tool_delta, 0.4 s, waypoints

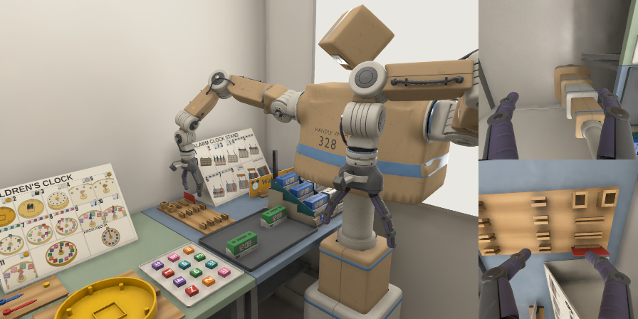R -217 543 1391, 5 100 3, -62 1 78, 88, tips 0 -53 146, 0 52 147. L 238 363 673, 0 100 0, -69 0 72, 126, tips 0 75 146, 0 -74 147. Base. Camera 636, -1 29 96, 100 3 0

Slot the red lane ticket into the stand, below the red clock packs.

R479573514498498490501t500500500i500500500 L500500500 B500500500
